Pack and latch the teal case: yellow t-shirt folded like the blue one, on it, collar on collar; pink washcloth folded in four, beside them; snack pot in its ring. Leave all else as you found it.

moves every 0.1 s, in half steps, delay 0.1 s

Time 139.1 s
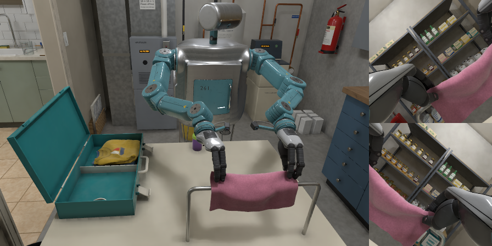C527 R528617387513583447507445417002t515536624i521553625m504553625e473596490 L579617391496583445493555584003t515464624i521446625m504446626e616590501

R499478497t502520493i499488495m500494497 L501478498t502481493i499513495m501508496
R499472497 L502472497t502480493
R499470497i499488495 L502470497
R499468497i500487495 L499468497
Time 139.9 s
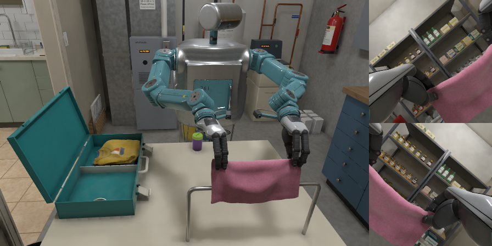C527 R528605386513583447507445416001t516536625i522552625m503552624e473590488 L579605390496584445493555584002t515463624i520446625m504447626e617583500

R499454502t501521492i498487495 L500454500m501509496
R499450502 L501450503
R501446503 L499444504
R499448504i498486494 L499448504e501464498
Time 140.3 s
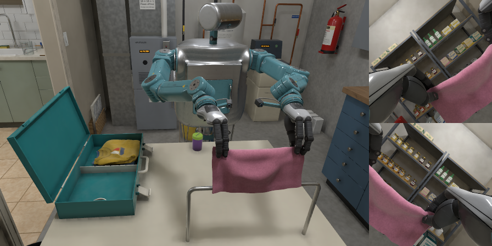C527 R528593386513583446507445417000t516536625i521552625m504551625e474584487 L579593391496583445493555584002t515463624i521446625m504447626e617577500

R499456509t502522492 L500456507e504470501
R497472515 L500472514
R499486523e477496501 L498486525
R497494539m501494497 L496492541
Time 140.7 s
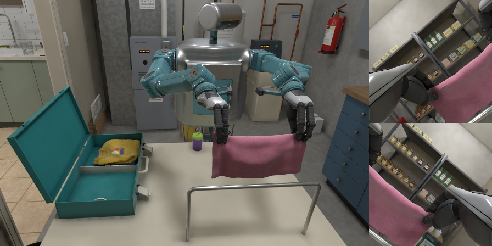C527 R527586389513583447507445417000t514536625i518552625m504551625e473582487 L579586393496584445493555584002t515463624i521446625m504447626e618573500

R494494554 L496494553
R493496563 L494496562
R495498564m500494497 L495500564
R495502560 L495504560
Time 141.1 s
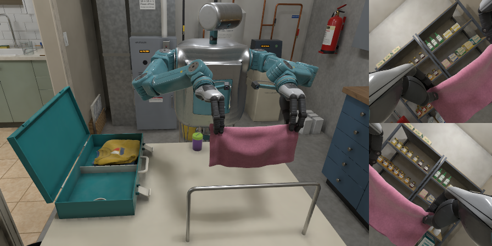C527 R526585400513583446507445417000t514536625i518552625m505551625e464584488 L578585405496583445493555583002t515463624i521446625m504447626e627574503

R496506553 L497506554e531500514
R495514550e470510509 L495514550
R496522548 L496522548
R496528545 L494530547
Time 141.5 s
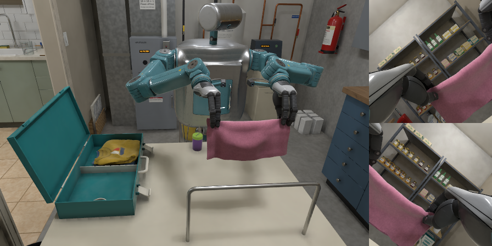C527 R525587412513583446507445417000t514536625i518552625m504551625e457588490 L577587416496583445493555583002t515463624i521446625m504447626e634576507

R496536545 L496536545
R497542544 L497542544
R498546542 L497546544
R497548539 L496548541
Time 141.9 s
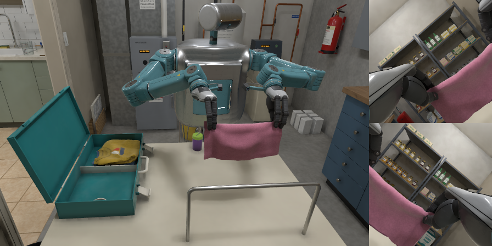C527 R524595422514583446507445417000t514536625i518552625m504551625e452593493 L576595426496583445493555583002t515463624i521446625m504447626e639580510

R496550538 L497550537
R497550537e483524518 L498550535e511520512
R497548532e484520516 L497548532
R498544528 L497544529
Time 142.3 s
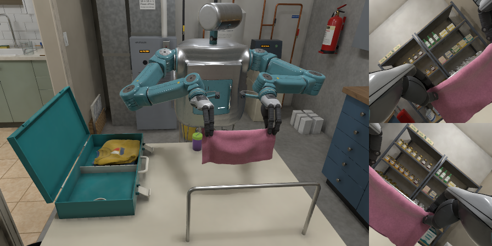C527 R524607431514583446507445417000t514536625i518552625m504551625e447601498 L575607435496583445493555583002t515463624i521446625m504447626e642587513

R499544526 L498544525
R499544523 L497542522
R497542522 L497542522
R498540521 L498542521
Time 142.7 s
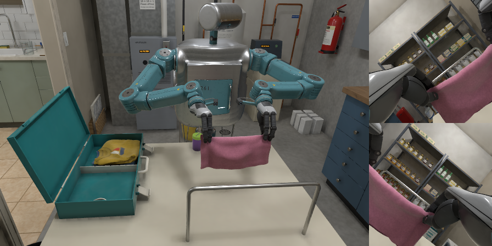C527 R523616436514583446507445417000t514536625i518552625m504551625e445606501 L575616440496583445493555583002t515463624i521446625m504447626e643593515

R499542519 L499542519
R500542517 L500542517e502516508
R499540516 L499542516
R497540515 L499538516
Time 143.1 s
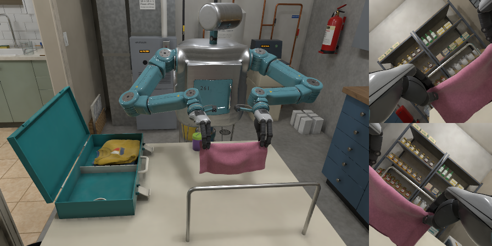C527 R523624439514583447507445417000t514536625i518552625m504551625e444610504 L574624444496583445493555583002t515463624i521446625m504447626e644596517

R498540513e495514511 L500540514
R499538512e496510509 L499536512
R500536510 L499536509
R499534509 L499534509
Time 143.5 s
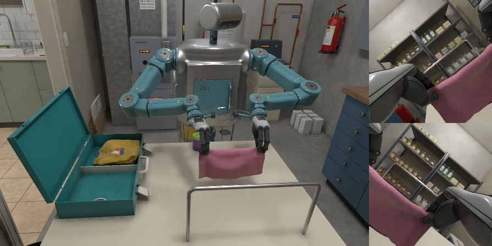C527 R523633442513583447507445417000t514536625i518552625m504551625e443614507 L574633447496584445493555584002t515463624i521446625m504447626e644602519

R500532507 L500532507
R498530506 L500530507
R501526506 L499526504
R501516503 L499516502
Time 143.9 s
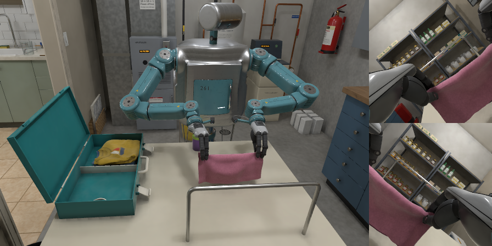C527 R522639444514584447507446416000t514536625i518552625m504551625e443616509 L574639448496584445493554584002t515463624i521446625m504447626e643604521

hold
hold
hold
hold
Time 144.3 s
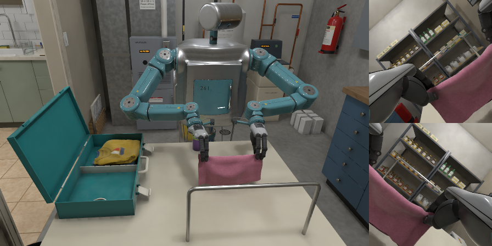C527 R523640444514583447507445416000t514536625i518552625m504551625e443617510 L574640448496584445493555584002t515463624i521446625m504447626e643605521

hold
R499506502 L501508503e499496497
R499516504 L499516504
R498522506 L501520506
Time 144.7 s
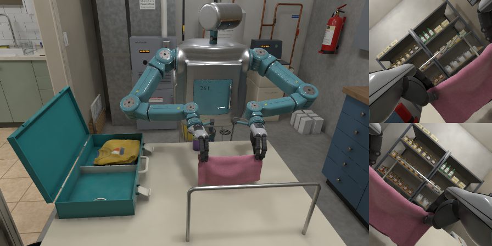C527 R522642444514584447507446416000t514536625i518552625m504551625e443618510 L574642449496583445493555583002t515463624i521446625m504447626e643605521

R500522507 L500524507
R499524509 L500526510
R499526512502500501500e498504506 L499526512503500499500
R500526514504500501500 L497524515504500501500
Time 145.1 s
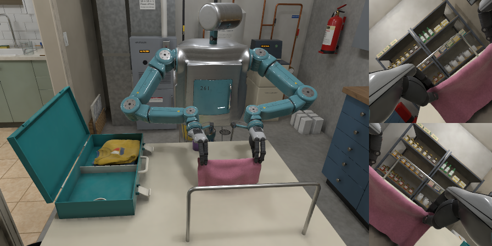C527 R522646446513584447507446416000t514536625i518552625m504551625e443620512 L574647450496584445493554584002t515463624i521446625m504447626e643608522

R498524518507500500500 L498524518506500502500
R499526523507500500500 L499526523507500500500
R498526525507500500500 L499524526507500500500
R499524526509500501500 L498524528507500500500
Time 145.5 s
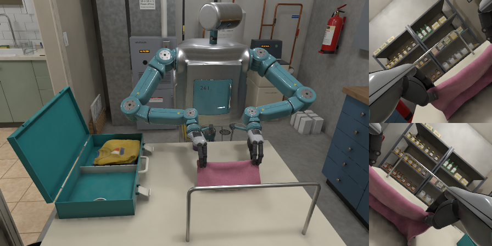C527 R522652450513586451507450414000t514536625i518552625m504550625e442621514 L574652455496586449493550586002t515463624i521446625m504447626e643610524

R498524528509500501500 L496524527509500501500
R498524528511500502500 L496526527512500501500e501504503
R496524527512500501500 L498526528512500501500e502502501
R498524528512500501500 L499522526512500501500
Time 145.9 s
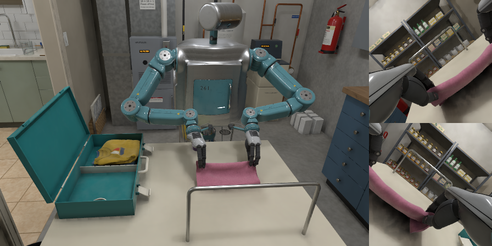C527 R522657456512589457508456411000t514536625i518552625m504550625e442623516 L573657461495589456492544589002t515463624i521446625m504447626e643612525

R497524529513500502500 L498522528512500501500
R498522528513500502500e498500503 L498522528512500501500
R496522527512500501500e496500502 L498522528512500501500
R498520525512500501500e497502505 L499522526512500501500
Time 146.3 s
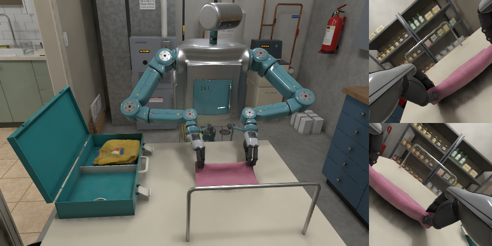C527 R521662463512593465508464407000t514536625i518552625m504550625e441624517 L572662467495593463492536593002t515463624i521446625m504447626e643613526

R498520525512500501500e498504506 L498520525512500501500
R499518523512500501500e498502506 L498518525512500501500
R499518523511500502500e499502504 L499518523512500501500
R500514522509500501500 L498514521511500502500t502480492
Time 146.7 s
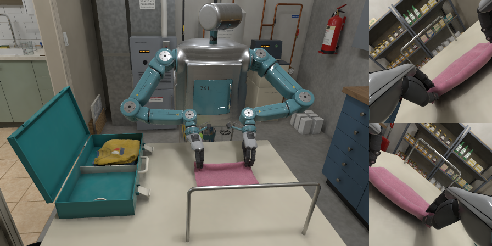C527 R520667468511596473508472404000t514536625i518552625m504550625e440624519 L572667473494596471492528596002t515463624i521446625m504447626e643614527

R499514519509500501500 L498514518509500501500
R499512516509500501500 L499512516507500500500
R498510513507500500500 L500510514507500500500
R499506509 L499506509
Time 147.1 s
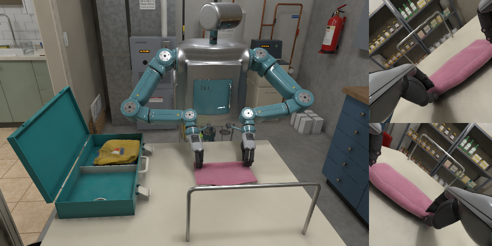C527 R520670473510597479508479403000t514535625i518552625m504550625e440625520 L572670477493597478492522597002t515463624i521446625m504447626e644615529

hold
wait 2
Rt503520493i501489496m500497498 Lt502483493i500510496m501506496
Rt502507497i502501499m500507500 Lt501495497i500499499m500496498
Rt501492499i503514500m500516500 Lt500509500i500487500m500485500
